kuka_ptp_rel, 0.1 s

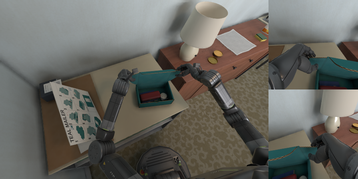R joints 55 26 -32 100 27 -80 81, 630 -132 985, 33 56 -76, 86 -51 0, 28, tips 15 25 124, 21 68 126, 4 68 126, -13 69 121, -27 71 109. L joints 61 35 -38 89 47 -66 68, 657 174 985, 23 -60 -76, -93 -36 0, 28, tips 15 -25 124, 21 -68 125, 4 -68 126, -13 -69 121, -27 -71 109. Torso joints 255. Base. Camera 211 286 1629, 48 -14 -87, -23 -97 4

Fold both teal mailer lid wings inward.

R: GRIP(22.4)
R: SET_thumb({thumb_x 0.0, thumb_y 2.0, thumb_z 0.5})
R: SET_index({index_x 0.0, index_y -3.0, index_z 0.0})
R: SET_middle({middle_x 0.0, middle_y -2.9, middle_z 0.0})
R: SET_ring({ring_x 0.1, ring_y -3.0, ring_z 0.0})
R: SET_little({little_x 0.0, little_y -2.6, little_z 0.0})
L: PTP_REL {A1 -0.04, A2 0.05, A3 0.02, A4 0.09, A5 0.01, A6 -0.02, A7 0.03}
L: GRIP(21.9)
L: SET_thumb({thumb_x 0.0, thumb_y -2.5, thumb_z 0.0})
L: SET_index({index_x 0.0, index_y 2.5, index_z 0.0})
L: SET_middle({middle_x 0.0, middle_y 3.0, middle_z 0.0})
L: SET_ring({ring_x 0.0, ring_y 2.5, ring_z 0.0})
L: SET_little({little_x 0.1, little_y 3.3, little_z 0.0})
